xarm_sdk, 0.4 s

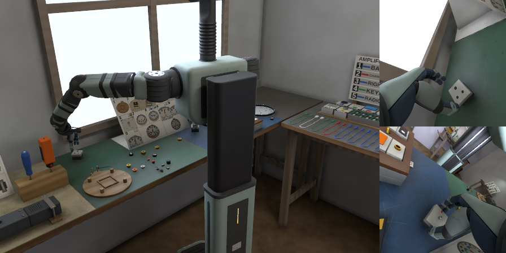R 498 -204 33, 0 1 -100, -85 52 0, 43, tips 13 10 105, 20 65 105, 5 65 105, -8 34 55. L 547 464 68, 0 -1 -100, -87 49 0, 57, tips 12 -4 105, 20 -74 106, 5 -74 105, -8 -34 55. Base. Camera -1016 710 800, 79 -46 -40, -51 -86 -2
right.set_servo_cartesian([497.6, -203.8, 32.9, 179.7, 0.2, -121.4])
right.set_gripper_position(449)
right.move_thumb(12.8, 9.9, 104.5)
right.move_index(20.0, 65.0, 105.4)
right.move_middle(5.1, 65.1, 105.1)
right.move_ring(-8.2, 34.0, 55.0)
left.set_servo_cartesian([547.1, 464.3, 68.0, 180.0, -0.4, -119.0])
left.set_gripper_position(606)
left.move_thumb(12.3, -4.2, 104.6)
left.move_index(20.1, -74.3, 105.7)
left.move_middle(4.9, -74.3, 105.5)
left.move_ring(-8.2, -33.5, 55.4)
base.move(0.0, 0.0, 0.0)

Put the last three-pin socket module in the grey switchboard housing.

right.set_servo_cartesian([498.1, -204.0, 43.4, 179.7, 0.2, -121.4])
right.set_gripper_position(253)
right.move_thumb(15.7, 46.8, 93.0)
right.move_index(17.9, 47.6, 101.0)
right.move_middle(4.7, 48.3, 99.8)
right.move_ring(-8.2, 34.1, 52.1)
left.set_gripper_position(608)
left.move_thumb(12.4, -4.6, 104.6)
left.move_index(20.0, -74.2, 105.6)
left.move_middle(4.9, -74.2, 105.2)
left.move_ring(-8.1, -33.6, 55.0)
